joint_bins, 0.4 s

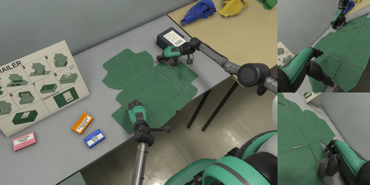R joints 70 -3 25 13 19 -51 -70, 706 -110 802, 11 11 -99, 67 72 15, 29, tips 16 17 107, 16 78 107, 6 44 74, -10 40 66, -21 39 60. L joints 16 61 -37 117 22 -31 38, 495 195 832, 32 -13 -94, -87 36 -34, 96, tips 15 12 123, 21 -106 124, 4 -106 125, -12 -107 122, -28 -104 102. Torso joints 269. Base. Camera 124 456 1777, 44 -29 -85, -52 -85 2

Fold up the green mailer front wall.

124 126 127 136 127 124 129 78 128 128 128 128 128 128 128 128 128 128 128 128 128 128 128 138 123 123 119 135 129 120 255 128 128 128 128 128 128 128 128 128 128 128 128 128 128 128 128 128 128 128
